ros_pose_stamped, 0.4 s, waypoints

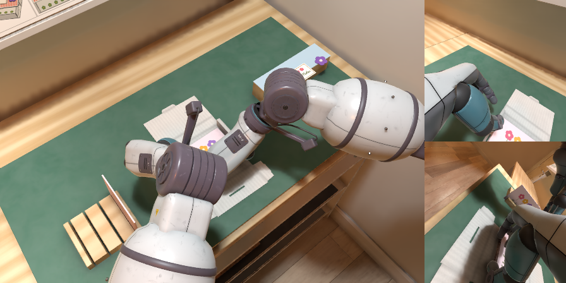R 619 -61 819, 26 2 -97, 3 100 3, 35, tips 21 20 139, 23 96 141, 9 54 93. L 689 29 912, 33 -51 -79, -67 -72 19, 14, tips 21 -34 152, 23 -82 154, 8 -54 91. Base. Camera 301 190 1579, 44 -31 -84, -61 -79 -2
right_pose: {position: {x: 0.6189, y: -0.0613, z: 0.8187}, orientation: {x: 0.015, y: 0.991, z: 0.011, w: 0.131}}
right_gripper: {position: 0.0347}
right_thumb: {thumb_x: 0.0211, thumb_y: 0.0203, thumb_z: 0.1392}
right_index: {index_x: 0.0230, index_y: 0.0964, index_z: 0.1415}
right_middle: {middle_x: 0.0085, middle_y: 0.0544, middle_z: 0.0933}
left_pose: {position: {x: 0.6891, y: 0.0288, z: 0.9124}, orientation: {x: 0.891, y: -0.320, z: 0.256, w: 0.196}}
left_gripper: {position: 0.0140}
left_thumb: {thumb_x: 0.0214, thumb_y: -0.0338, thumb_z: 0.1524}
left_index: {index_x: 0.0229, index_y: -0.0821, index_z: 0.1543}
left_middle: {middle_x: 0.0084, middle_y: -0.0543, middle_z: 0.0913}
base: {forward: 0.0000, left: 0.0000, turn_left: 0.000}

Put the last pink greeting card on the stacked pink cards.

right_pose: {position: {x: 0.6188, y: -0.0618, z: 0.8120}, orientation: {x: 0.015, y: 0.991, z: 0.012, w: 0.129}}
right_gripper: {position: 0.0369}
right_thumb: {thumb_x: 0.0220, thumb_y: 0.0194, thumb_z: 0.1409}
right_index: {index_x: 0.0224, index_y: 0.0975, index_z: 0.1422}
right_middle: {middle_x: 0.0085, middle_y: 0.0544, middle_z: 0.0934}
left_pose: {position: {x: 0.6635, y: 0.1249, z: 0.9341}, orientation: {x: 0.943, y: -0.050, z: 0.324, w: 0.048}}
left_gripper: {position: 0.0134}
left_thumb: {thumb_x: 0.0219, thumb_y: -0.0360, thumb_z: 0.1527}
left_index: {index_x: 0.0233, index_y: -0.0792, index_z: 0.1542}
left_middle: {middle_x: 0.0084, middle_y: -0.0542, middle_z: 0.0918}
